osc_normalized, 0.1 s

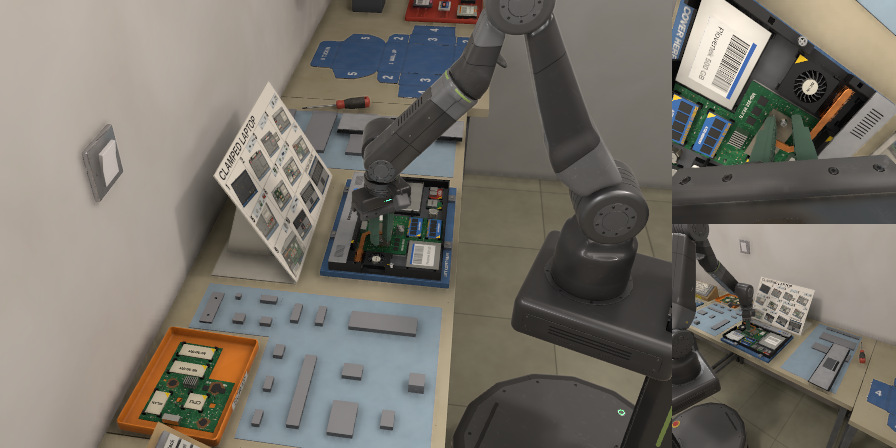R 460 110 847, 0 0 -100, 56 83 0, 17. Base. Camera -28 1139 1744, 40 -69 -60, -87 -48 -2

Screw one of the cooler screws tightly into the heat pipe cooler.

[0.000, 0.000, -0.002, 0.000, 0.000, 0.334, 0.69, 0.000, 0.000, 0.000]
